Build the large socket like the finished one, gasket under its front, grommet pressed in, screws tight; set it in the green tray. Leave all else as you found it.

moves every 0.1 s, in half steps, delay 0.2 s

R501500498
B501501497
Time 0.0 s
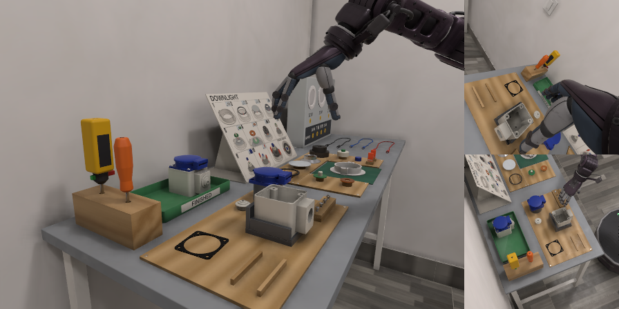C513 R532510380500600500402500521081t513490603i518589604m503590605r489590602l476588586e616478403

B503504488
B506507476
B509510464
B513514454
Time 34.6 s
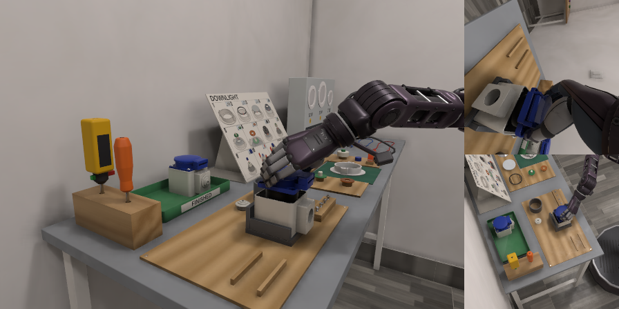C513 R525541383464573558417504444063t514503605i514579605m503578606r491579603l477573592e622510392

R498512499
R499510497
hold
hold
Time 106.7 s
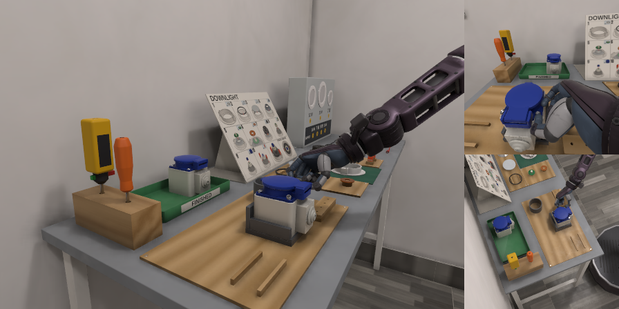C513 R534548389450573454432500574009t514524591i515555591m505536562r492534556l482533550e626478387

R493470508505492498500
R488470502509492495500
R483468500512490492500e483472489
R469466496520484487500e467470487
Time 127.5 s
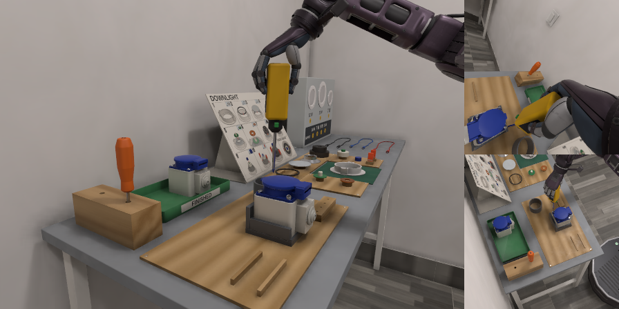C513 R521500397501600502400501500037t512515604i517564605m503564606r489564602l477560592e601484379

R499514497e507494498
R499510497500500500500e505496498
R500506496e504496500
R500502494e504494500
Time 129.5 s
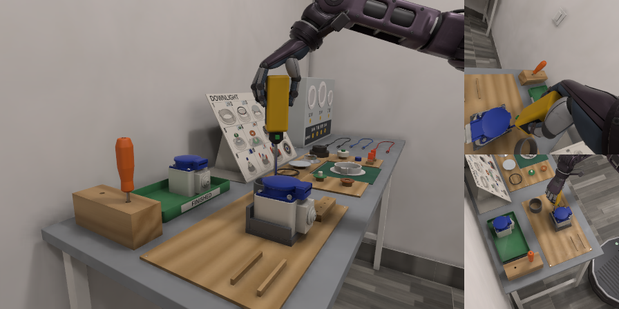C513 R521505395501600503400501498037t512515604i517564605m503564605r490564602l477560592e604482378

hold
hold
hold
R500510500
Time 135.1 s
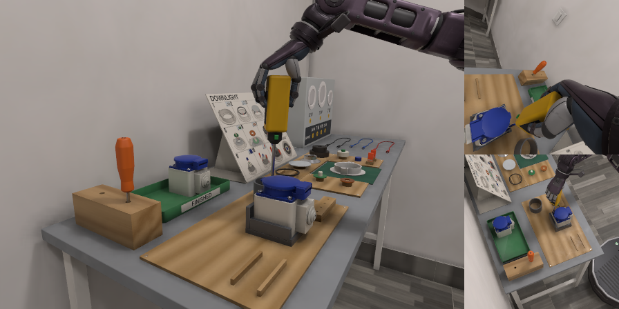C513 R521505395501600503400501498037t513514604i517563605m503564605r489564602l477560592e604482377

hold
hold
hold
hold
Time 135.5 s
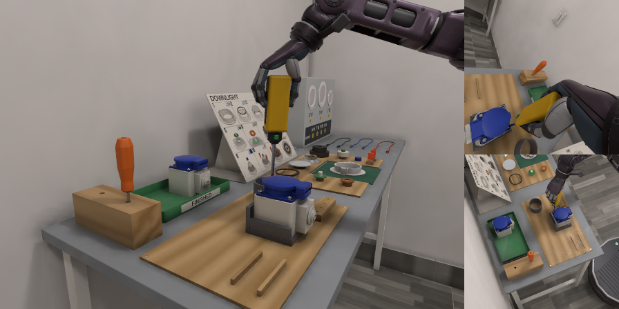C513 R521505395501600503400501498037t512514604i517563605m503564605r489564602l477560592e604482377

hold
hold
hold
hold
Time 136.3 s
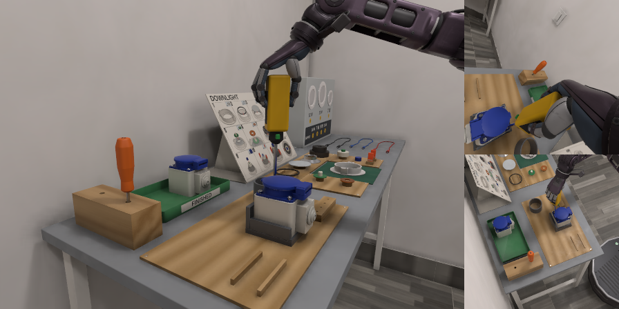C513 R521505395501600503400501498037t512514604i517563605m503564605r489564602l477560592e604482377

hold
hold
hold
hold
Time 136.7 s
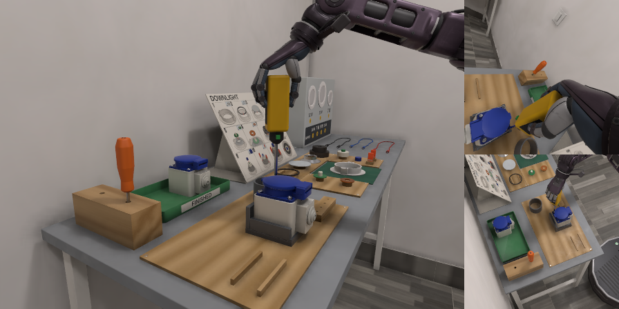C513 R522505395501600503400501498037t512514604i517563605m503564605r489564602l477560592e604482377

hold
Rt500522495r501498500
hold
hold
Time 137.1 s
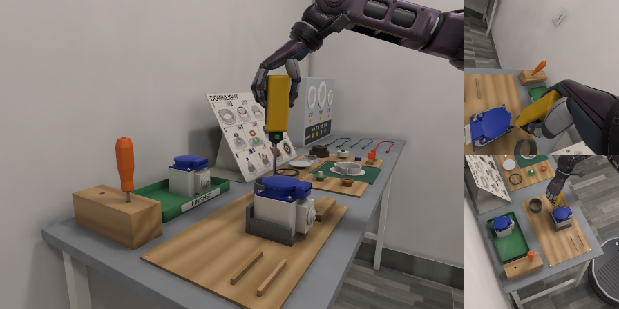C513 R521505395501600503400501498037t513514604i517563605m503564605r489564602l477560592e604482377

hold
hold
hold
Rt503522495r500497500
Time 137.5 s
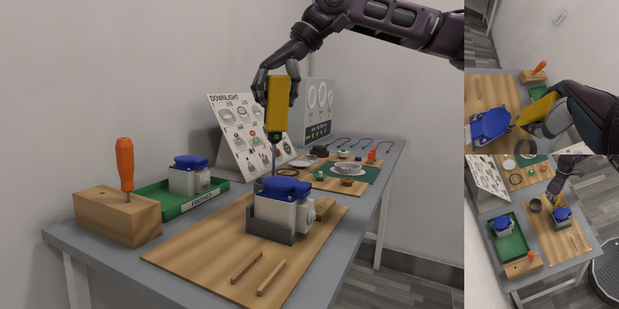C513 R521505395500600503400501498037t511514604i517563605m503564605r490565602l477560592e604482377

hold
hold
hold
hold
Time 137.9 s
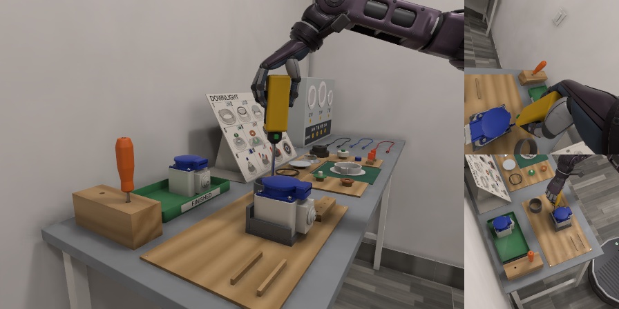C513 R521505395500600503400501498037t513514604i517563605m503564605r490565602l477560592e604482377

hold
hold
hold
hold
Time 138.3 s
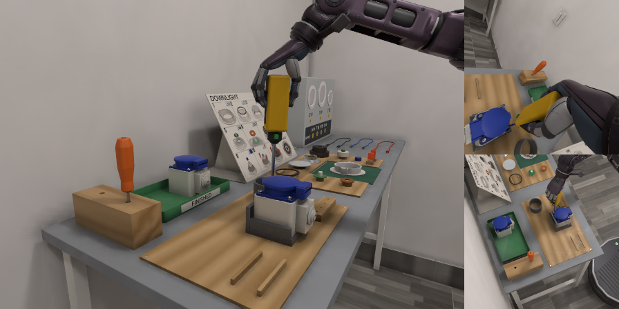C513 R521505395500600503400500498037t513515604i517564605m503564605r490565602l477560592e604482377

hold
hold
hold
hold
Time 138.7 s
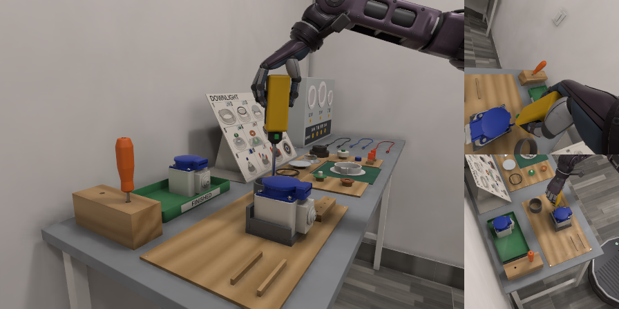C513 R521505395500600503400500498037t513515604i517564605m503564605r490565602l477560592e604482377

Rt500521495
hold
hold
hold
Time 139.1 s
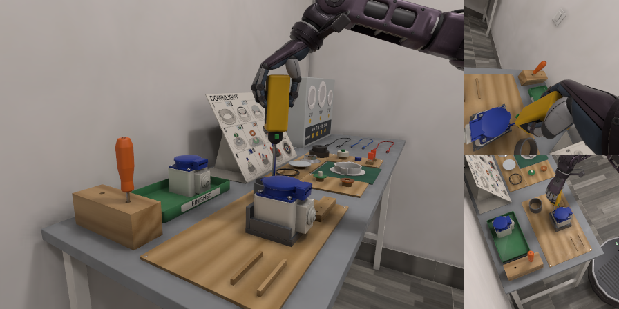C513 R521505395500600503400501498037t513515604i517564605m503564605r490565602l477560592e604482377

hold
hold
hold
hold
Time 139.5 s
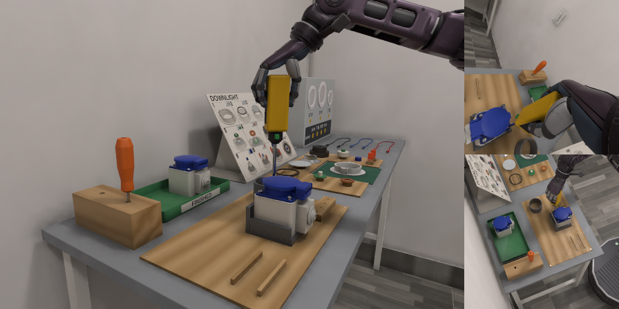C513 R521505395500600503400501498037t513514604i517564605m503564605r490565602l477560592e604482377

hold
hold
hold
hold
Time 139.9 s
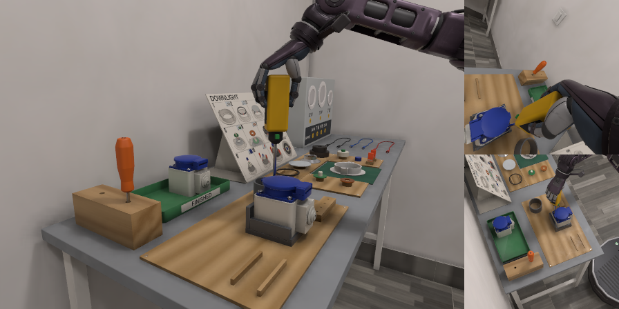C513 R521505395500600503400501498037t513514604i517564605m503564605r490565602l477560592e604482377

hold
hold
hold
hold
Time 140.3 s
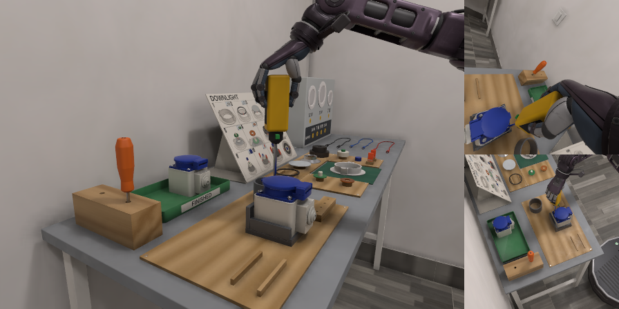C513 R521505395501600503400501498037t512514604i517563605m503564605r490565602l477560592e604482377

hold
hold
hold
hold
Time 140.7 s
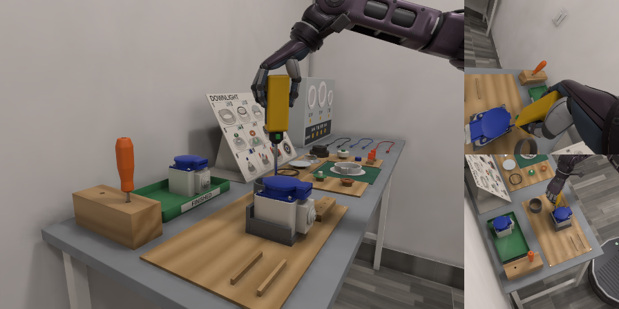C513 R521505395501600503400501498037t512514604i517563605m503564605r490565602l477560592e604482377

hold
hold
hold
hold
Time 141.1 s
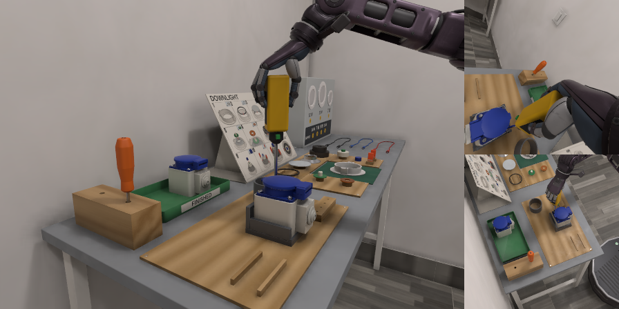C513 R521506395501600503400501498037t512514604i517563605m503564605r490565602l477560592e604482377

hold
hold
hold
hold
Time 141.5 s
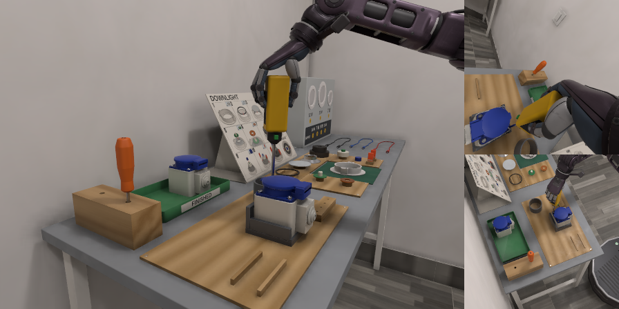C513 R521506395500600503400501498037t512514604i517563605m503564605r490565602l477560592e604482377

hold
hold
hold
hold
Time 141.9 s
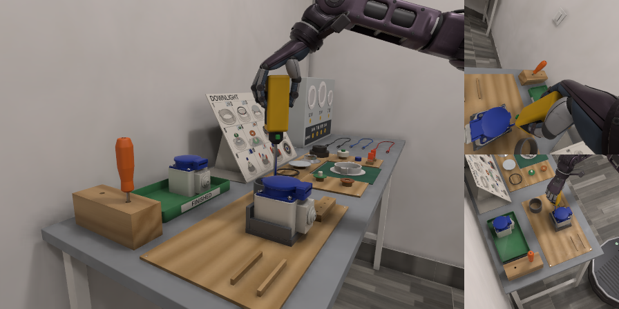C513 R521506395501600503400501498037t512514604i517563605m503564605r490565603l477560592e604482377

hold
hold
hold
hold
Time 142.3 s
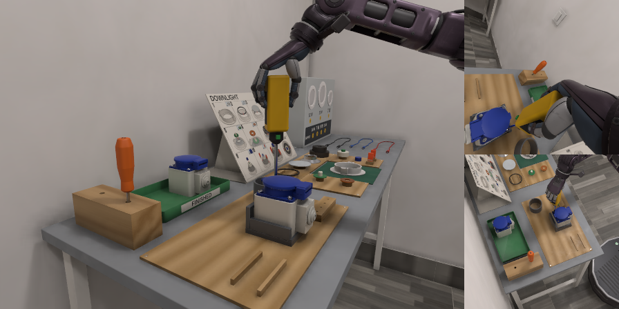C513 R521506395501600503400501498037t512514604i517563605m503564605r490565602l477560592e604482377

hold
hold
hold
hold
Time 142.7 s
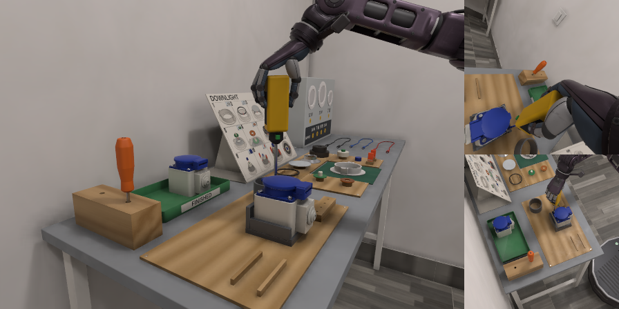C513 R521506395501600503400501498037t512514604i517563605m503564605r490565602l477560592e604482377

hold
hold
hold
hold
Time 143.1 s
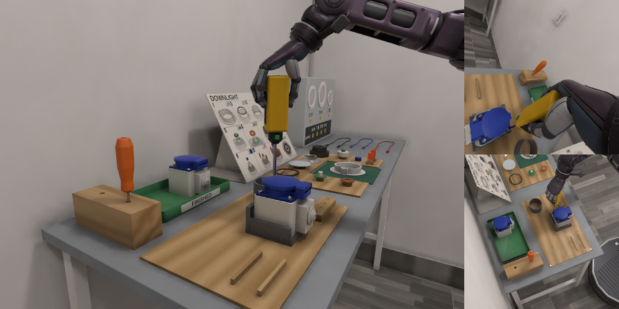C513 R521506395501600503400501498037t512514604i517563605m503564605r490565602l477560592e604482377

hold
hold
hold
Rt502521496r500496499
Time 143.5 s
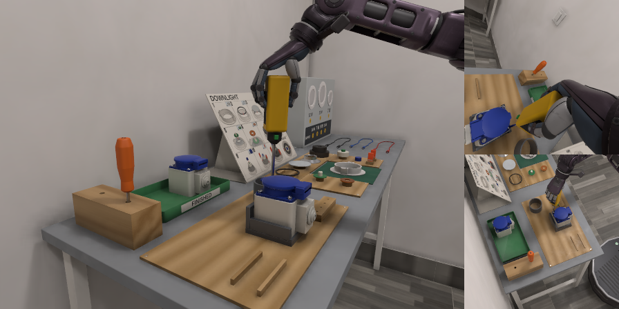C513 R521506395501600503400501498037t512514604i517563605m503564605r490565602l477560592e604482377

hold
R497510501
R498500499
R500490500
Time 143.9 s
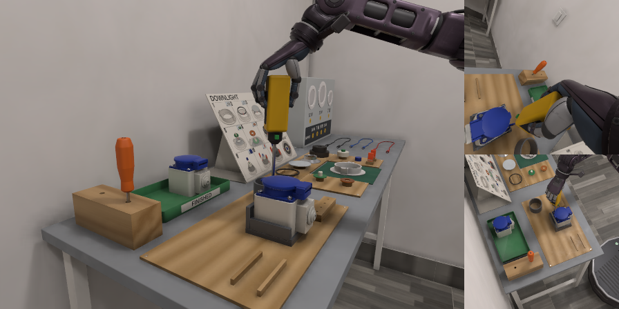C513 R521506395501600503400501498037t513514604i517563605m503564605r489564602l477560592e604482377

R497482501
R497474503
R496468505
R494470509
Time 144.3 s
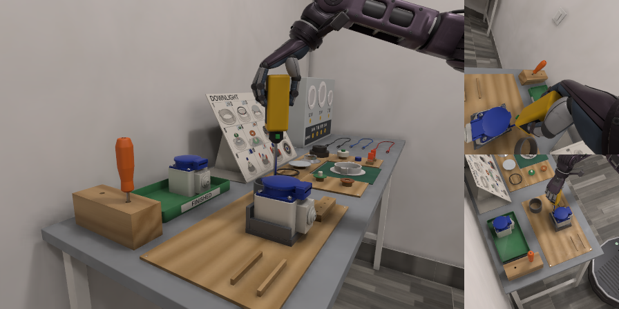C513 R521504395502600503400502498037t514514604i517564605m503564605r489565602l477560592e603482378

R495480507
hold
Rt499521495
hold
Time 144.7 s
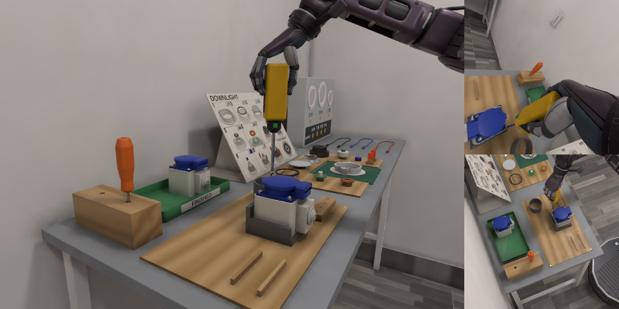C513 R521499397501600503400502498037t514514604i517564605m503564605r489565602l477560592e601481379

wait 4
R504500495500502500500
R507502492500504500500
R509506493500504500500
R507506492501504498500e514492493
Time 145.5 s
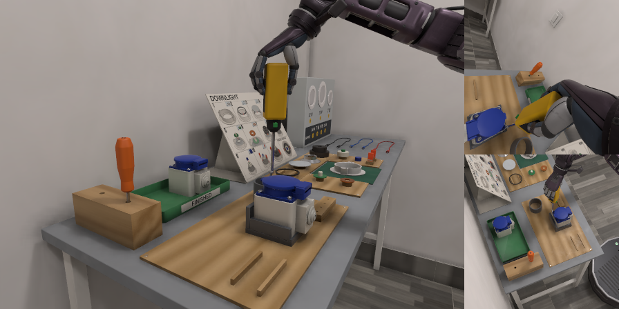C513 R521500397501600503400501499037t513514604i517564605m503564605r489565602l477560592e602481378

R504508495
R501508496
Rt498521495
hold
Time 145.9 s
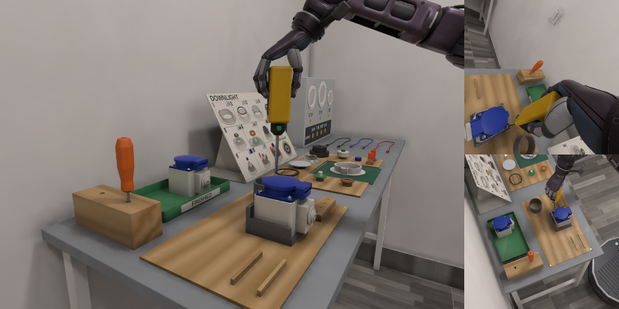C513 R523502396502600503400502501037t513514604i517564605m503564605r489565602l477560592e604480377

R499498497
hold
hold
hold
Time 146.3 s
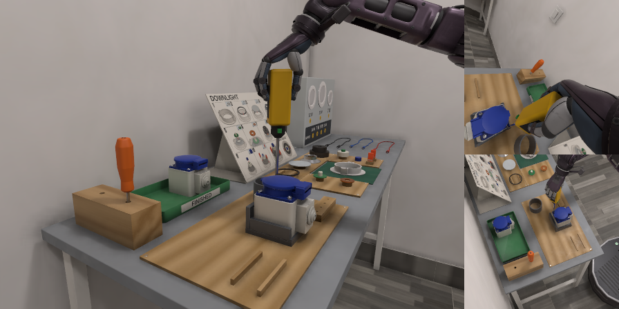C513 R523502396502600503400502501037t512514604i517564605m503564606r489565602l477560592e604480377

R498498495e501492496
Re503490497
R498500495
R499500497e503490497
R499502497
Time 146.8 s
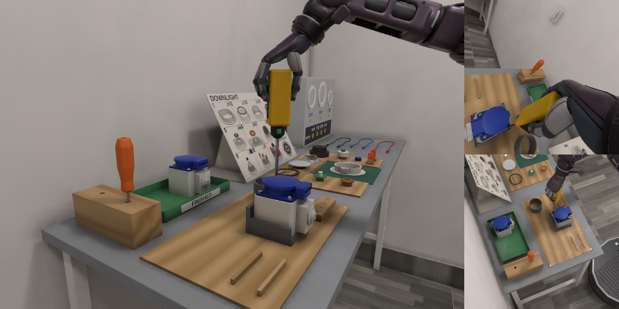C513 R522503396502600503400502501037t512514604i517564605m503564606r489565602l477560592e605479377

R499502497
R497502497
hold
R496500494
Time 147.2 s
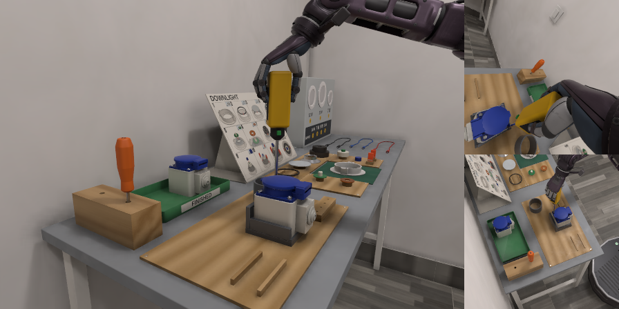C513 R522503396502600503400502501037t512514604i517564605m503564606r489565602l477560592e605478377

R496500494
hold
R495498496
R496498494
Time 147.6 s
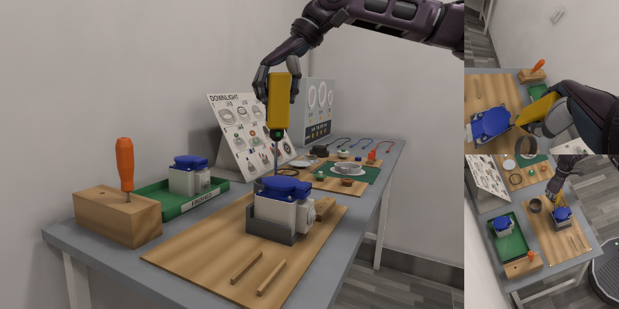C513 R522504395502600503400502501037t512514604i517564605m503564606r489565602l477560592e605478377

R496498494
hold
R496498494
hold
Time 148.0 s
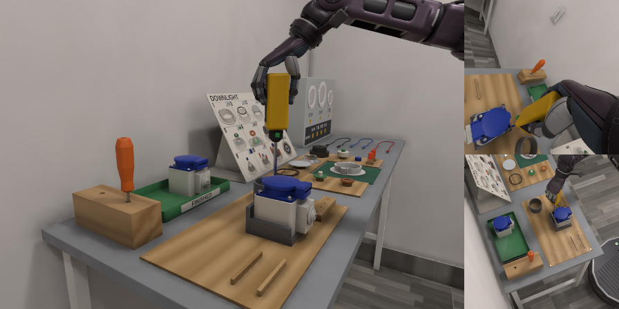C513 R521504395502600503400502501037t512514604i517564605m503564606r489565602l477560592e605478377

hold
R498496499499500502500
R500498500
hold
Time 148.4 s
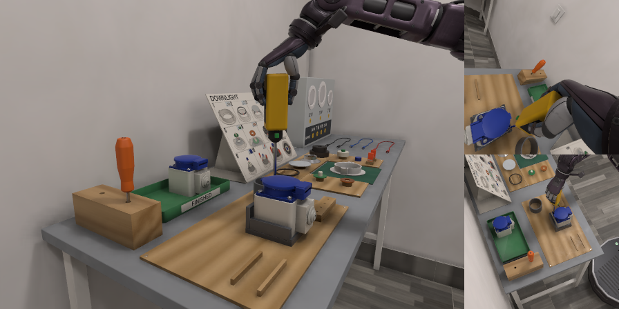C513 R521504394502600503400502501037t512514604i517564605m503564606r489565602l477560592e604478377

R503498499
Rt501521495r500497500
R501500498
hold
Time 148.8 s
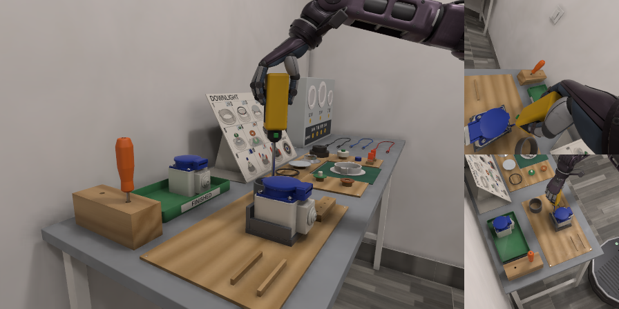C513 R521504395501600502400501501037t512514604i517564605m503565606r489565602l477560592e605478377

hold
hold
hold
hold
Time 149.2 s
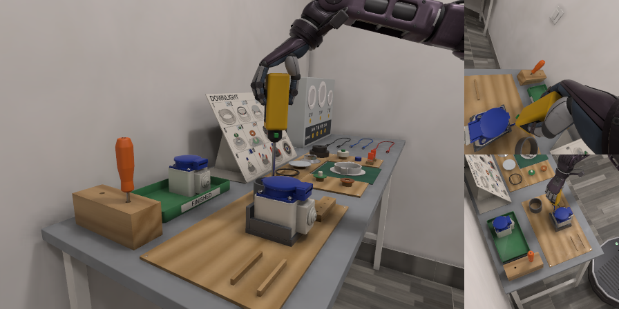C513 R521504395501600502400501501037t513515604i517564605m503564606r489565602l477560592e605478377

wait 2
R501500498
R503500499
R505500498
R504500495
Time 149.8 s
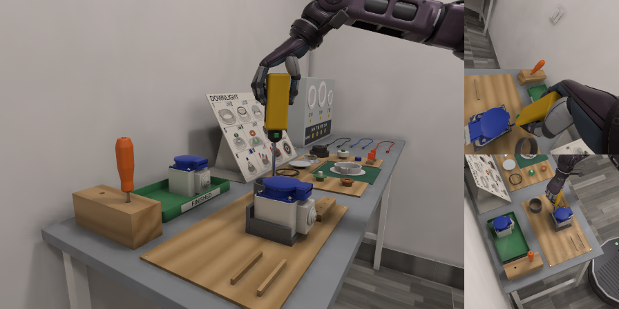C513 R522504395501600502400501501037t513515604i517564605m503564606r489565602l477560592e605478377

R502500494
R500500494
R498500495
R495500496
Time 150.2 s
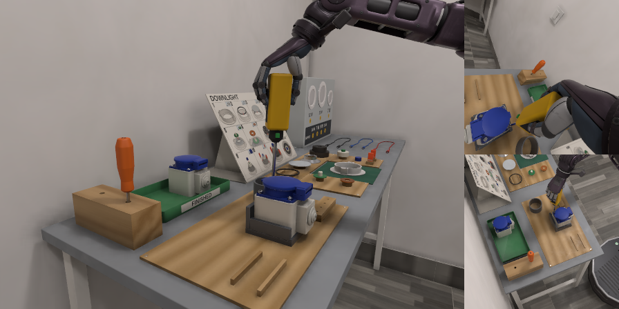C513 R522504394501600502400501501037t513514604i517564605m503564605r489565602l477560592e606478376

R494500498
R494500500
R497500501
R499500502
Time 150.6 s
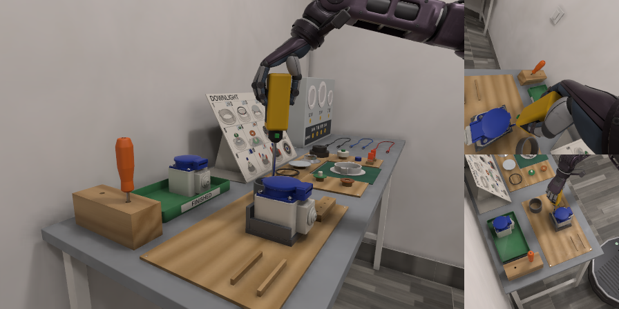C513 R521504394501600502400501501037t513514604i517564605m503564605r489565602l477560592e605478377

hold
R501502498
hold
R500504496
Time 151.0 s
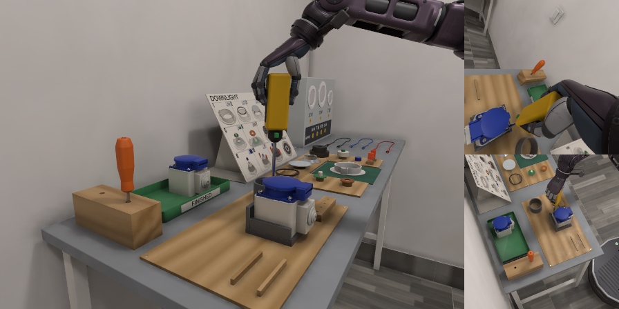C513 R522504395501600502400501501037t513514604i517564605m503564605r489565602l477560592e605478377

R499504497
hold
hold
hold
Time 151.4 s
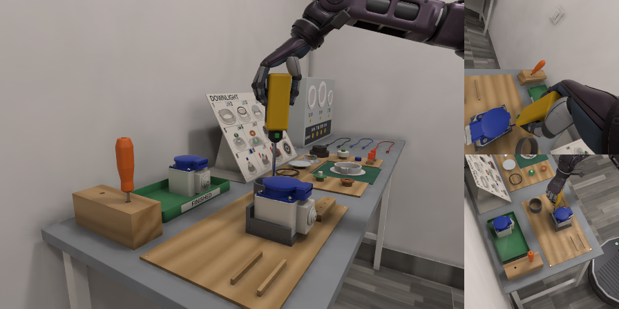C513 R522505394501600503400501501037t513514604i517564605m503564605r489565602l477560592e606478377

hold
hold
hold
hold
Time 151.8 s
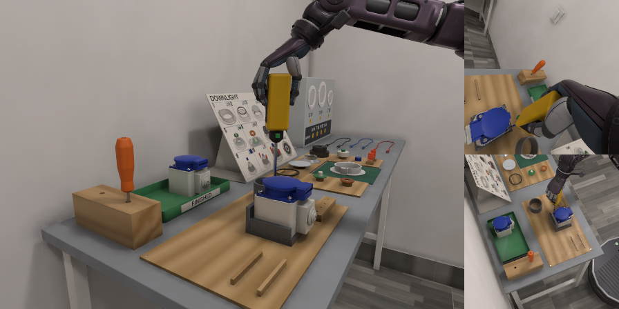C513 R522505394501600503400501501037t513514604i517564605m503564605r489565602l477560592e606478377

hold
hold
hold
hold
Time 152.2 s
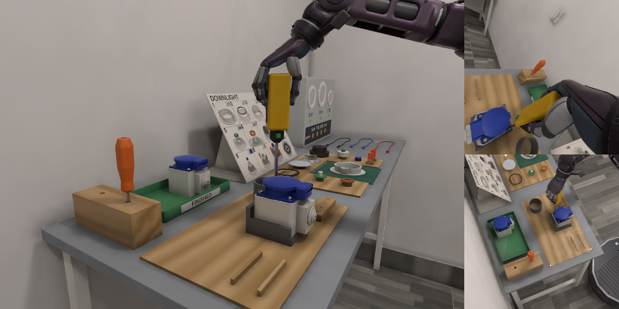C513 R522505394502600502400501501037t513514604i517564605m503564605r489565602l477560592e605478377

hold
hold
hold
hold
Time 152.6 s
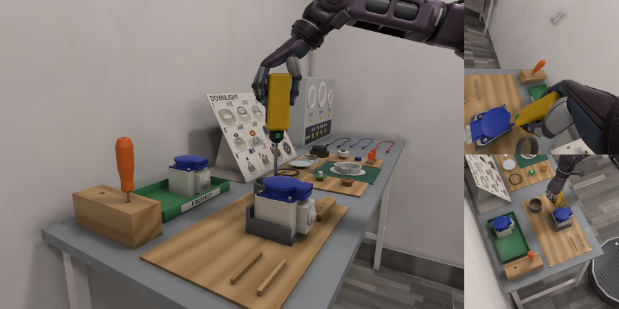C513 R522505394501600502400501501037t513514604i517564605m503564605r489565602l477560592e605478377

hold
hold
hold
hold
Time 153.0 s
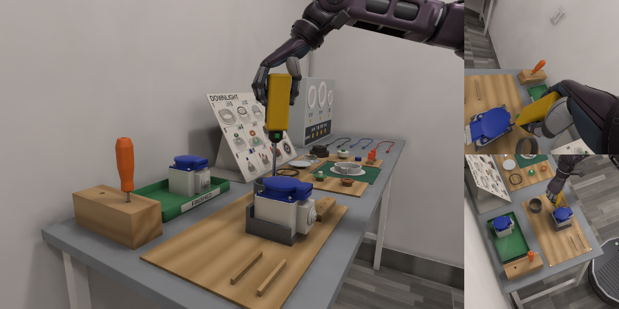C513 R522505394501600502400501501037t513514604i517564605m503564605r489565602l477560592e605478377

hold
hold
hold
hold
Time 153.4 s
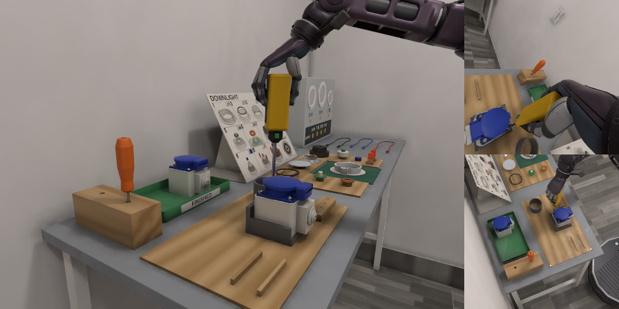C513 R522505394501600502400501501037t513514604i517564605m503564605r489565602l477560592e606478377

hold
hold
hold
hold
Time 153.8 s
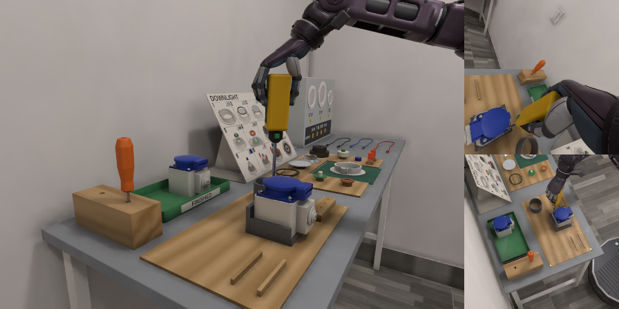C513 R522505394501600503400501501037t513514604i517564605m503564605r489565602l477560592e606478377

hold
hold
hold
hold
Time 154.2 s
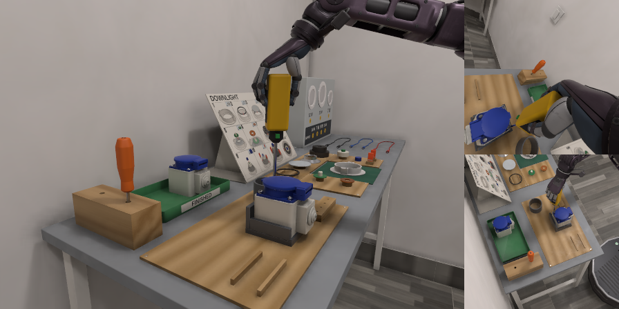C513 R522505394501600503400501501037t513514604i517564605m503564605r489565602l477560592e606478377

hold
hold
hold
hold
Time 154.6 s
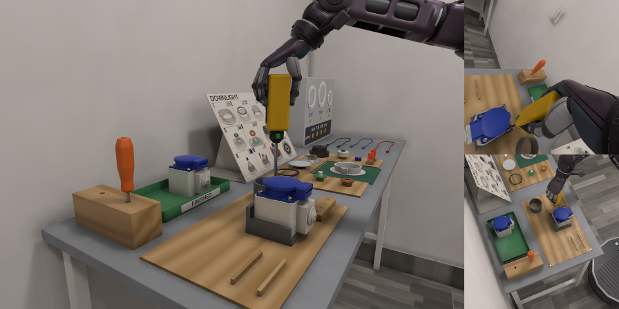C513 R522505394502600502400501501037t513514604i517564605m503564605r489565602l477560592e605478377

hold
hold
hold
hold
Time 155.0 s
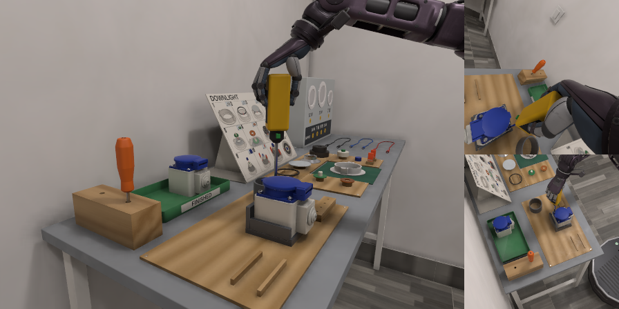C513 R522505394502600502400502501037t513514604i517564605m503564605r489565602l477560592e605478377

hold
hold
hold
Rt499521495i500490498r500496499
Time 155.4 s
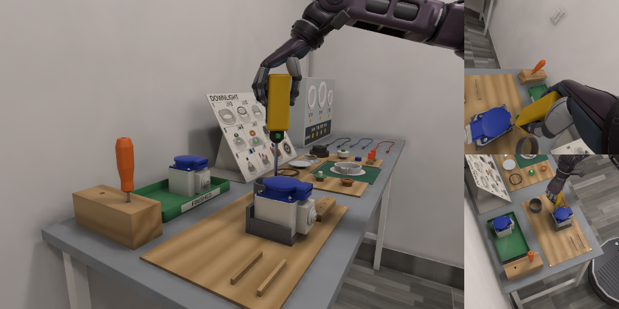C513 R522505394502600502400502501037t513514604i517564605m503564605r489565602l477560592e605478377

hold
hold
hold
hold
